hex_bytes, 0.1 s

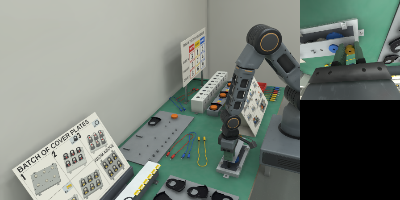R 272 787 978, 0 100 0, -49 0 -87, 25. Base. Camera 878, -5 44 90, 99 11 0

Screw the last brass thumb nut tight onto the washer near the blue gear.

8008008007FD800A86DAB800800800
